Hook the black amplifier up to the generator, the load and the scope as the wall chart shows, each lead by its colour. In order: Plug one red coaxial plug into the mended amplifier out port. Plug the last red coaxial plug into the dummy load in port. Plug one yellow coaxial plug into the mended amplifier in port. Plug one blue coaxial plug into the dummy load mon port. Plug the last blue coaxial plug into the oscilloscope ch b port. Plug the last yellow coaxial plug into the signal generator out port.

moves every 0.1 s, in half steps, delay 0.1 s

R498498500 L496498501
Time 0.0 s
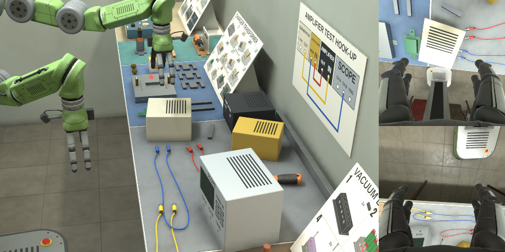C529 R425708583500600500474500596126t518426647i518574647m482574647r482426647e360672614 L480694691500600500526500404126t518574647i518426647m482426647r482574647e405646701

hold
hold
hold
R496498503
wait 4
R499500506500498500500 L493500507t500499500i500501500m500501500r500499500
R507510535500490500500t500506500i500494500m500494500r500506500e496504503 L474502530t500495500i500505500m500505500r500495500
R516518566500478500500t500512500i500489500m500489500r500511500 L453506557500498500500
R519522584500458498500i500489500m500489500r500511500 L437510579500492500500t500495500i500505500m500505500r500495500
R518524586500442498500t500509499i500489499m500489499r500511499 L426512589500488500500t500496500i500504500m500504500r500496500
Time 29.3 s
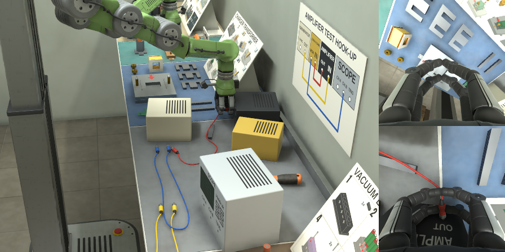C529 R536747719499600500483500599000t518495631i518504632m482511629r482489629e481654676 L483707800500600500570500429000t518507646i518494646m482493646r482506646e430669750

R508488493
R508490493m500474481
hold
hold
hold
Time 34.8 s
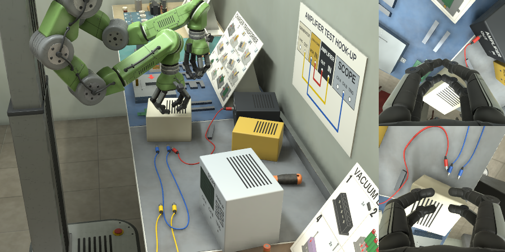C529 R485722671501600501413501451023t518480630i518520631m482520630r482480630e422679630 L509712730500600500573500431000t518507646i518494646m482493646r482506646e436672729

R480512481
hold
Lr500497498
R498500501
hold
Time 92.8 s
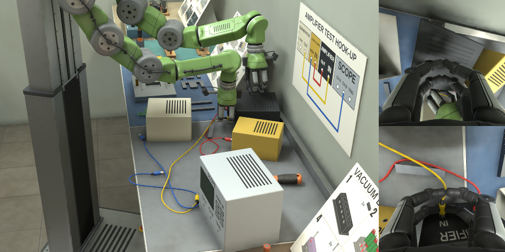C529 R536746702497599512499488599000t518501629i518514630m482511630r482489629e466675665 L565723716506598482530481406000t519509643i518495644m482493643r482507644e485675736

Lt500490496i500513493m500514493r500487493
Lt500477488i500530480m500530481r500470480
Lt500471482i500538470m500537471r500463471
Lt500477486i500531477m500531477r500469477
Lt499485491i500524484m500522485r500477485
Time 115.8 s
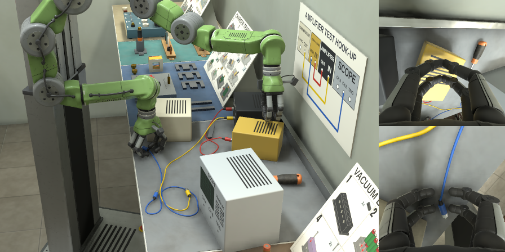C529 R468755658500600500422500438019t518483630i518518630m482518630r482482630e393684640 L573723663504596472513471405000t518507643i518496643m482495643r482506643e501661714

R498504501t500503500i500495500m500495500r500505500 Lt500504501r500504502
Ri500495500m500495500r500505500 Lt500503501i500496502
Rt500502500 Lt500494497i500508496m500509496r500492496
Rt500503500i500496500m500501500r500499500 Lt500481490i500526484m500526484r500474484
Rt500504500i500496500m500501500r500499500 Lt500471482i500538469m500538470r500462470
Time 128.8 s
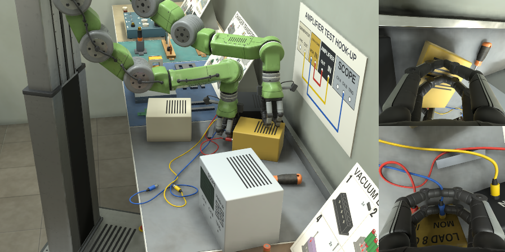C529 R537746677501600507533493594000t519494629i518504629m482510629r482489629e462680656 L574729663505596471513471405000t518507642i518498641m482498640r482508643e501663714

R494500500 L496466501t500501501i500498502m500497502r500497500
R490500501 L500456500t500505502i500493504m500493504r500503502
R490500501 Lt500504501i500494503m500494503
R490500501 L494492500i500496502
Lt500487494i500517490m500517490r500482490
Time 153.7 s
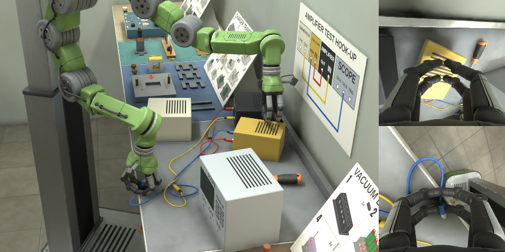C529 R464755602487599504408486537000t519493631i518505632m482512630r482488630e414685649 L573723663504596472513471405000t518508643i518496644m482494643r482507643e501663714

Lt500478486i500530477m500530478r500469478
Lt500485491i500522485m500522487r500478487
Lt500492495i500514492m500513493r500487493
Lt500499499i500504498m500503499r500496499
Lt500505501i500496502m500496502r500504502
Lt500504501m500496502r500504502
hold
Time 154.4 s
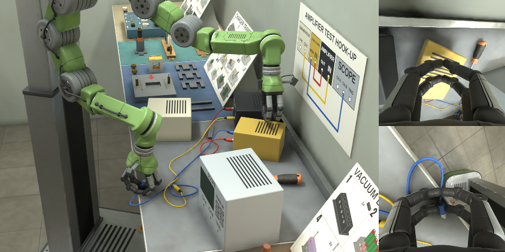C529 R464755602487599504408486537000t519493631i518505632m482512630r482488630e414685649 L573723663504596472513471405000t518509643i518495644m482493643r482508644e501663714

Lt500491496i500512494m500512494r500488494
Lt500479489i500529481m500529482r500471482
Lt500471482i500538470m500537471r500462471
Lt500478487i500530477m500530478r500470478
Lt500485491i500522485m500521486r500478486
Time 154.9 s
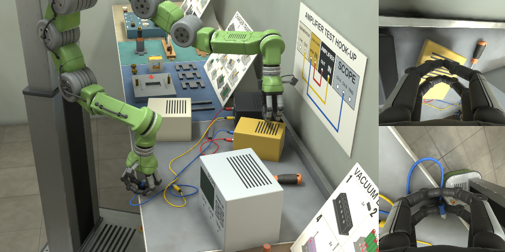C529 R464755602487599504408486537000t519493631i518505631m482512630r482488630e414685649 L573723663504596472513471405000t518506642i518497643m482496642r482505642e501663714

Lt500492496i500514492m500512493r500487493
Lt500499499i500504498m500503498r500497498
Lt500505502i500496502m500495502r500505502
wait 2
Lt500492496i500512494m500512494r500488494
Lt500479488i500529481m500529482r500471482
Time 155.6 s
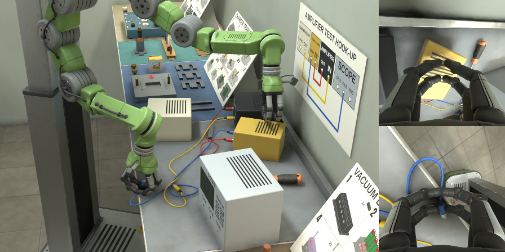C529 R464755602487599504408486537000t519493631i518505631m482512630r482488630e414685649 L573723663504596472513471405002t518511644i518493645m482491644r482510644e501663714

R498496501t500509494i500486491m500489494r500511494 L491496505t500471482i500538470m500538471r500462471
R499476498t500514489i500478483m500481487r500520487 L463484519500498500500t500477486i500532476m500532477r500468478
R501454489500502500500t500519484i500472475m500474480r500527480 L434476534504496502500t500484491i500524485m500523486r500476486
R505438461500508500500t500520484i500471474 L412478540520494504500t500491495i500515491m500515492r500485492
R511434434500514500500 L403486538535492507500t500498499i500506498m500505498r500494498e445532495
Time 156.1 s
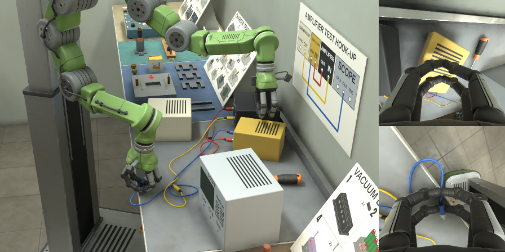C529 R465748600487599505409486539000t519493631i518505631m482511629r482488629e416683648 L564720667504597474515474405000t518506643i518496643m482496642r482506642e491672717

R517442410499520498500 L397494534539490508500t500505501i500496502m500495502r500504502e448528492
R521452399499526498500i500473476m500474480r500527480 L396498536531488508500i500496502r500504502
R522446404496530493500 L390498541512488505500
R520434413492534491500 L384500546496488501500t500494498i500508496m500509496r500492496
R516422425489536491500 L386498549480490496500t500481491i500526484m500526485r500474485
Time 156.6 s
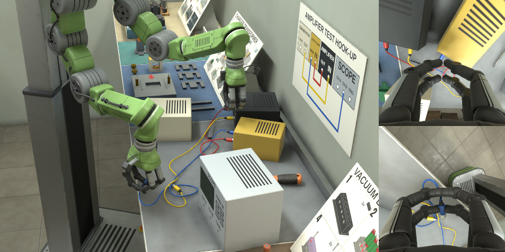C529 R470733575492600506420490559000t519495630i518504630m482511629r482489629e429678631 L535718678502600496526495403002t518511644i518493645m482491644r482509644e470682723

R517414432489538491500 L398496547475492496500t500471482i500538470m500538471r500462471
R520410438491538492500 L418498537485496498500t500477486i500532476m500532477r500468477
R520408438493538495500 L443502523t500484491i500524484m500524485r500476485
R514410434497538497500 L471502509t500491495i500515491m500515492r500485492
R507414430499536498500e524426442 Lt500498498i500506497m500506497r500494497e497502503
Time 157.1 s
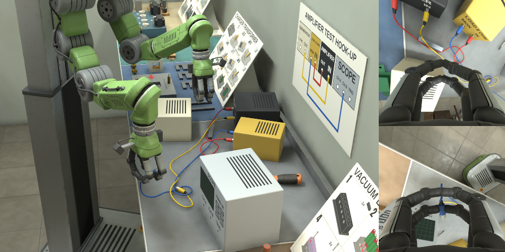C529 R475709557500600500446500584000t519495630i518504630m482511629r482489629e436667617 L514717687506598483530482406000t518506643i518496643m482496642r482505642e451688736

R495418425500532500500t499516488i500475479m500476483r500524483e518414442 Lt500505501i500496502m500496502r500504502e503504497
R481422424500530500500t499511491i500480484m500481488r500520488e512418441 Li500496502m500496502r500504502e503504497
R467432426497526500500t500507493i500486489m500486492r500514492e505436442 Lm500496502
R462444430497520500500t500503496i500492494m500492496r500509496e501444446 Lt500494498i500508496m500508496r500491496e502500499
R463458439t500499499i500499498m500498499r500503499e497452454 Lt500481491i500526484m500526484r500474484e502502499
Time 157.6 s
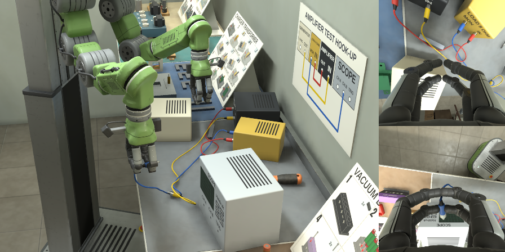C529 R472689535500600500471500596000t518494630i518504630m482511630r482489630e439647600 L514718687506598483530482406002t518511644i518493645m482492644r482509645e452689736

R469470453500504500500t500499500m500498499r500503499 Lt500471482i500538469m500538470r500461470
R483486478i500499499 L500500503t500477486i500532476m500532477r500468477
R495494497i500499499 Lt500484491i500524484m500524485r500476485
R498496504497500500500 Lt500491495i500516491m500515492r500485492
R498496504 Lt500498499i500506498m500506498r500494498
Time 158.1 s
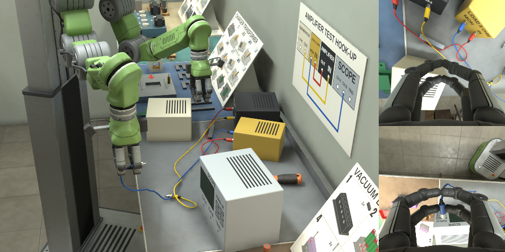C529 R467684526500600500475500597000t519492630i518505630m482512630r482488631e438642596 L514718687506598483530483406000t518506642i518496643m482496642r482505642e452689736

Lt500505502i500496502m500496502r500504502
Lm500496502r500504502
Ri500498499 Lt500504501
L501500502t500494497i500508496m500508496r500491496
Lt500481490i500526484m500526484r500474484
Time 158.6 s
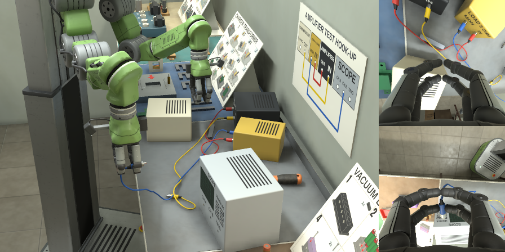C529 R466684527500600500475500597000t519492630i518505630m482512630r482488631e438643596 L514718687506598483530483406002t518511644i518493645m482492644r482509645e452689735

L500500503t500471482i500538470m500538471r500461471
Lt500477486i500532476m500533476r500468476
Rt500501499 Lt500484491i500524484m500524485r500476485
Lt500491495i500515491m500515492r500485492
Ri500497499 Lt500498498i500506497m500506497r500494497
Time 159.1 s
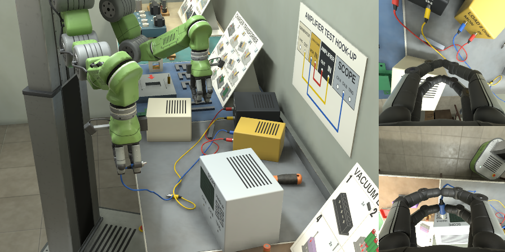C529 R467684527500600500475500597000t519492629i518505630m482512630r482488631e438643596 L514718687506598483530482406000t518506643i518496643m482496642r482505643e452689735

Rt500502500 Lt500505502i500496502m500496502r500504502
Li500496502m500496502
Lr500503501
Lt500498499i500503499m500503499r500497499
Rt500501499 Lt500484492i500522488m500522488r500478488
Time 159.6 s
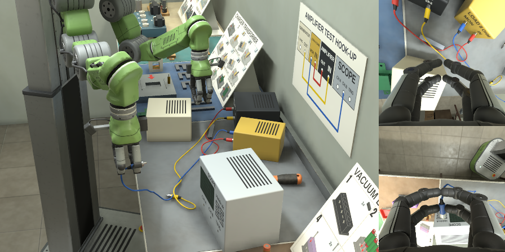C529 R467684527500600500475500597000t519492630i518505631m482512630r482488631e438643596 L514718687506598483530483406002t518511644i518493645m482492644r482509644e452689735

Lt500473484i500536474m500536474r500464475
Lt500475485i500533475r500466475
Lt500483490i500525483m500525483r500475483
Lt500490494i500517490m500516490r500484490
Ri500498498 Lt500497498i500507496m500507496r500493496
Lt500504501i500497501m500497501r500503501
Lt500504501i500496502m500496502r500504502
hold
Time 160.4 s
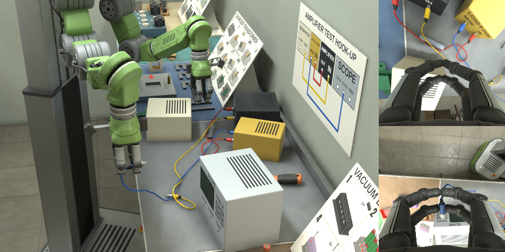C529 R467684527500600500475500597000t519492630i518505630m482512630r482488631e438643596 L514718687506598483530483406000t518509643i518495644m482494643r482507643e452689735

Lt500496498i500506497m500505497r500495497
Lt500482491i500524485m500524485r500476486
Lt500472483i500537471m500537472r500463472
Lt500476485i500533475m500532476r500467476
Lt500483490i500525483m500524484r500476484
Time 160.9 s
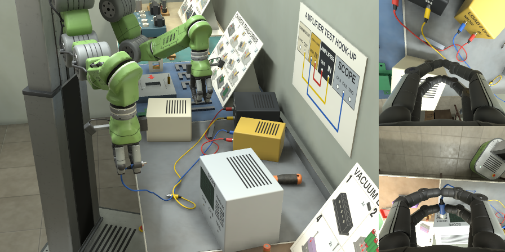C529 R467684527500600500475500597000t519492630i518505630m482512630r482488631e438643596 L514718687506598483530483406000t518506642i518496643m482496642r482505642e452689735

Lt500491495i500517491m500515492r500485492
Lt500497498i500507496m500506497r500494497
Lt500504502i500497502m500496502r500504502
Lt500505501i500496502m500495502r500505502
Lt500504501r500504502
Lt500496498i500506497m500506497r500493497
Lt500482491i500524485m500525486r500475486
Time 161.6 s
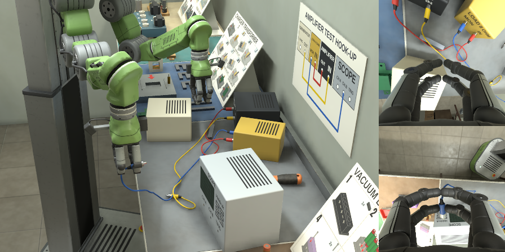C529 R467684527500600500475500597000t519492630i518505630m482512630r482488631e438643596 L514718687506598483530483406002t518511644i518493645m482491644r482510644e452689735

Lt500471483i500537471m500538472r500462472
Lt500476486i500532476m500532477r500468477
Lt500484491i500524484m500524485r500476485
Lt500491495i500516491m500515492r500485492
Lt500498499i500506498m500505498r500494498
Lt500505501i500496502m500495502r500504502
Lt500505501i500496502r500504502
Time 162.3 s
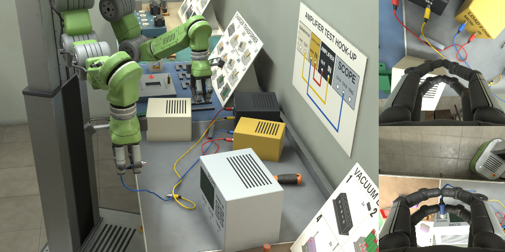C529 R467684527500600500475500597000t519492630i518505630m482512630r482488631e438643596 L514718687506598483530483406000t518507643i518496644m482495643r482506643e452689735

hold
Lt500494498i500508496m500509496r500492496
Lt500480491i500526484m500526485r500474484
Lt500471482i500538469m500538471r500461470
Lt500477486i500531476m500531477r500468477
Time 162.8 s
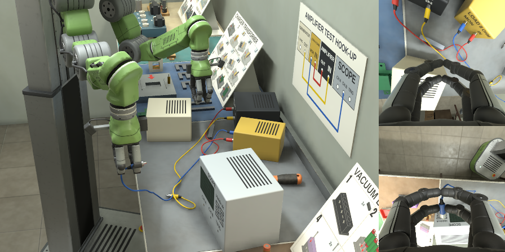C529 R467684527500600500475500597000t519492630i518505630m482512630r482488631e438643596 L514718687506598483530483406000t518507643i518496643m482496642r482506643e452689735

R493498504500502500500 Lt500485491i500524485m500523486r500476486
R460502506500518500500 Lt500492495i500515492m500514492r500485492
R423504509500536500500 Lt500499499i500505498m500504498r500495498
R397506513500548500500e452512524 Lt500505502i500496503m500495503r500504502
R381508514500554500500e449510526 Li500496502m500496502
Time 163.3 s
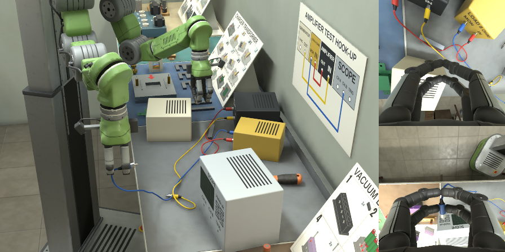C529 R456685528500600500493500600000t519492630i518505630m482512630r482488631e431645599 L514718687505598483530483406000t518508643i518496643m482495643r482506643e452689735

R376510516500556500500 Lt500503501
R377514518501556502500 Lt500495498i500507497m500507497r500493497
R383524518501550502500 Lt500482490i500525484m500525485r500475485
R391540524501544502500 Lt500471483i500537471m500538472r500462472
R416566534501528502500 Lt500476485i500533474m500533475r500467475
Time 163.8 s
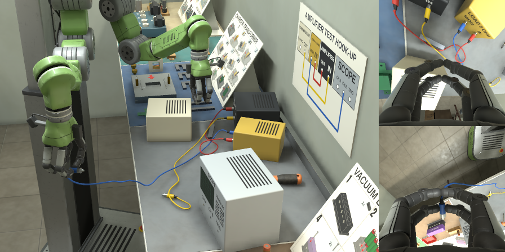C529 R423690532500600500541500591000t519492630i518505630m482512630r482488631e419652606 L514718687506598483530482406000t518507643i518497643m482495643r482506643e452689735

R445588543500514500500 Lt500483491i500524484m500525484r500475484
R477602547 Lt500490495i500516491m500516491r500484491
R508608546i500499499 Lt500497498i500507497m500507497r500493497
R535606543501494502500 Lt500504501i500497502m500497502r500503502
R554598538500488500500t500501501i500502501m500497502r500504502 Lt500505501i500496502m500496502r500504502
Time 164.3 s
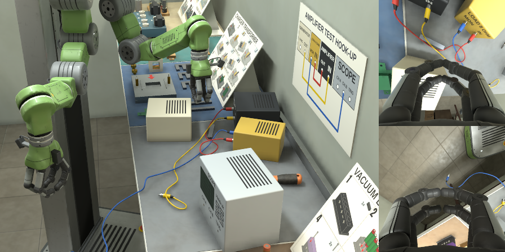C529 R415716543500600500550500587000t519492630i518505630m482509629r482491629e418669620 L514718687506598483530482406000t518507643i518496644m482495643r482506643e452689735

R576584526498478501500r500504501 Lm500496501
R594570519500470500500m500497502r500504501 Lt500495498i500506497m500505497r500494497
R607548507499466498500t500498499i500501499m500499499r500501499 Lt500482491i500524485m500523485r500476485
R615530500499464498500t500505495i500489492m500489492r500511492 Lt500471483i500537471m500537472r500463472
R619520496499462498500t500513489i500479483m500479483r500521483 Lt500476485i500533475m500532476r500467476
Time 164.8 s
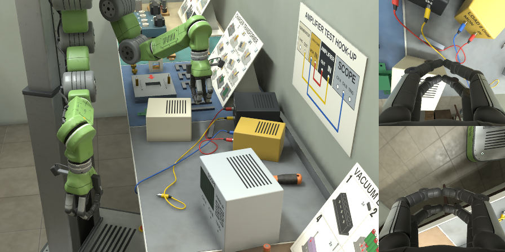C529 R440736547499600500527500596000t519492630i518507631m482507631r482494631e424676622 L514718687506598483530483406000t518507643i518497643m482495642r482506642e452689735

R621516498499462498500t500517487i500474478m500474478r500526477 Lt500483490i500525483m500524484r500476484
R622512502499462498500t500513491i500481485m500479484r500522483 Lt500490495i500516491m500515492r500484492
R622508505500462497500t500508494i500486490m500485489r500515489 Lt500497498i500507496m500506497r500494497
R621508508500466497500t500504497i500492495m500491494r500510494 Lt500505501i500497501m500496502r500504502
R620506512499470498500t500499500i500498499m500497498r500503498 Lt500505501i500496502m500495502r500505502
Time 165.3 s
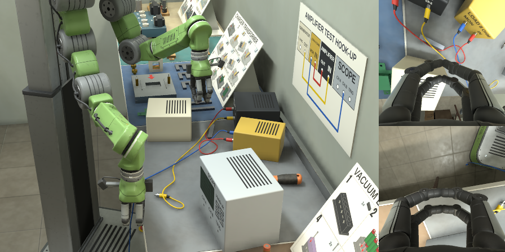C529 R473741548499600501492499600000t519494628i518504628m482506629r482495629e437674614 L514718687506598483530483406000t518507643i518495644m482495642r482506643e452689735

R611508514499480498500t500497501i500503501m500501500r500499500 Lm500496502
R600512514500490497500t500497501m500501500 Lt500496499i500506498m500506498r500493498
R577514512m500501500 Lt500482492i500525485m500525486r500475486
R555512511499498498500t500503498i500495497m500496497r500505496 Lt500472483i500538471m500538472r500462472
R527506506t500511493i500484489m500485489r500515488 Lt500476485i500533474m500533475r500467475
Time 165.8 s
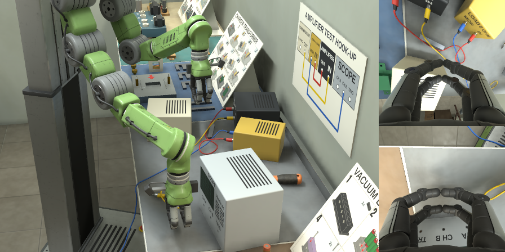C529 R499746551499600501480499598000t519490629i518507629m482508629r482494630e451670608 L514718687506598483530483406000t518507643i518496643m482495643r482506643e452689736

R507498502t500518487i500476480m500477480r500523479 Lt500483490i500525483m500524484r500475484
Rt500515490i500480484m500479483r500521483 Lt500490495i500516490m500515491r500484491
Rt500510494i500485489m500485489r500515489 Lt500497498i500507496m500506497r500493496
Rt499505497i500490494m500490494r500509494 Lt500504502i500497502m500496502r500503502
Rt500501499i500496498m500496498r500504498 Lt500505501i500496502m500495502r500504502
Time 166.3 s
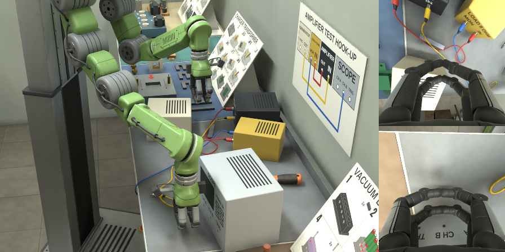C529 R501746551500600500479500598000t519494628i518504628m482506627r482496627e451670608 L514718687506598483530482406000t518507643i518496644m482495643r482506643e452689736

Rt500497501i500502501m500502501r500497501 Lt500504501
Rt500496501i500503501m500503501r500496501 Lt500496498i500506497m500506497r500493497
Ri500503501r500497501 Lt500482491i500525484m500525485r500475485
Rt500502499i500497498m500497498r500503498 Lt500471483i500538471m500538472r500462472
Rt500511493i500486490m500485490r500515490 Lt500475485i500533474m500534475r500466475
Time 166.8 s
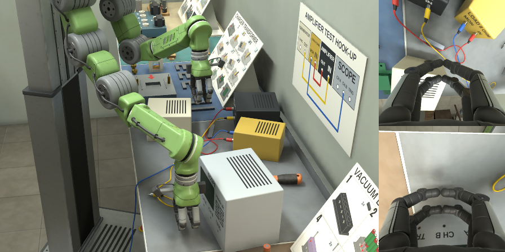C529 R501746551500600500479500598001t518489629i518507629m482509629r482492628e451670608 L514718687506598483530483406000t518507643i518497643m482495642r482506643e452689736

Rt500518487i500477480m500477481r500524481 Lt500483490i500525483m500525484r500474483
Rt500515490i500480484m500479484r500521484 Lt500490494i500517490m500516491r500483490
Rt500509494i500485489m500485490r500515490 Lt500497497i500508496m500507496r500492496
Rt500505497i500490494m500490494r500510494 Lt500504501i500498501m500498501r500502501
Rt500501499i500496498m500496498r500504498 Lt500505501i500496502m500496502r500504502
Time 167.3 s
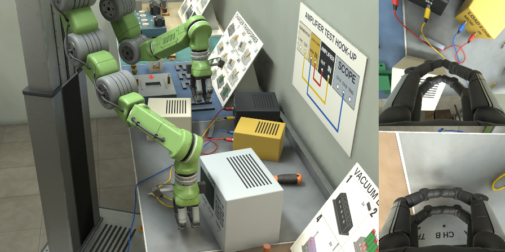C529 R501746551500600500479500598000t519494627i518504627m482506627r482495627e451670608 L514718687506598483530483406000t518507643i518496643m482495642r482506643e452689736

Rt500496501i500502501m500502501r500498501 Lm500496502
Rt500496502i500504502m500503502r500496502 Lt500496499i500506498m500505498r500495498
Lt500482492i500524486m500523486r500477486
Rt500502500i500498499m500498499r500501499 Lt500471483i500537471m500537472r500463472
Rt500511494i500486491m500486491r500514491 Lt500474483i500535471m500535472r500465472
